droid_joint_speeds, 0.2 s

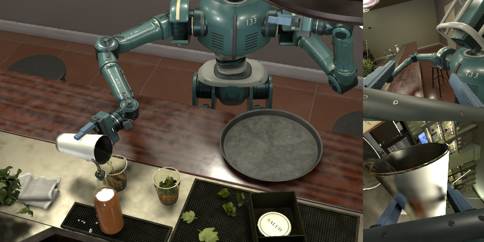R joints 91 55 -101 83 1 -64 -158, 682 -473 139, 80 -59 -6, -8 -21 98, 80. L joints 69 31 -9 102 -42 86 -45, 330 131 392, -34 -94 -7, -83 34 -44, 110. Torso joints 480. Camera 1754 -30 1260, -73 -9 -68, -8 100 -4

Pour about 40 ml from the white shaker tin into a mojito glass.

[0.00, 0.00, 0.00, 0.00, 0.00, 0.00, -0.01, 0.37, 0.00, 0.00, 0.00, 0.00, 0.00, 0.00, 0.00, 0.00, 0.000]
